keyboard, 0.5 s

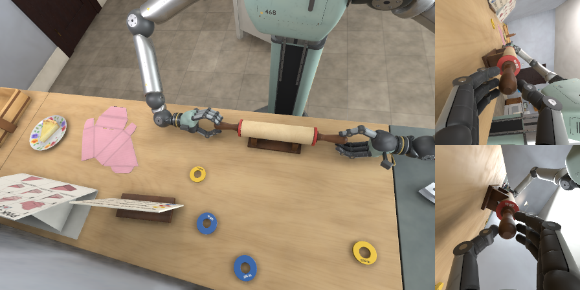R -127 725 435, 97 1 -24, 13 -86 49, 28, tips 0 -24 145, 23 20 147, 0 22 147, -23 22 146. L 302 727 337, -97 4 23, 4 -95 31, 29, tips 0 25 145, 23 -22 146, 0 -22 147, -23 -20 147. Base. Camera 806, -15 89 43, 99 17 0

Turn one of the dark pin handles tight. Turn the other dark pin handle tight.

R> w1 i22 l6 x19 thumb 0 25 -12 index 0 -11 -5 middle 0 -13 -5 ring 0 -11 -4 L> d1 k22 e1 j5 x18 thumb 0 -25 -12 index 0 11 -4 middle 0 11 -5 ring 0 12 -4
